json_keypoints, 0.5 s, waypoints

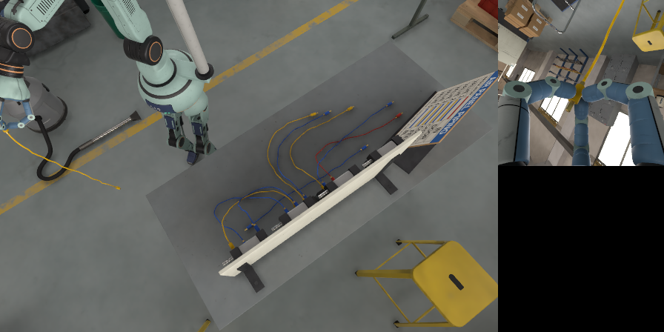R 539 -61 1417, 82 -9 -56, 10 99 -1, 10, tips 0 -16 132, 9 5 130, -11 7 133. Base. Camera 701 759 2083, -32 -18 -93, -29 95 -8
{"arm": {"points": [440.2, -49.7, 1484.3, 537.2, -75.6, 1416.8, 540.3, -46.2, 1416.5], "thumb": [0.0, -15.5, 132.4], "index": [8.6, 5.2, 130.0], "middle": [-10.6, 7.0, 132.8]}, "base": [0.0, 0.0, 0.000]}

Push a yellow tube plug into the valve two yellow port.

{"arm": {"points": [482.8, -50.7, 1575.1, 590.8, -71.8, 1526.0, 592.7, -51.9, 1525.8], "thumb": [0.0, -12.7, 131.1], "index": [8.4, 5.2, 129.8], "middle": [-7.6, 1.4, 129.7]}, "base": [-0.2, 0.0, 0.000]}
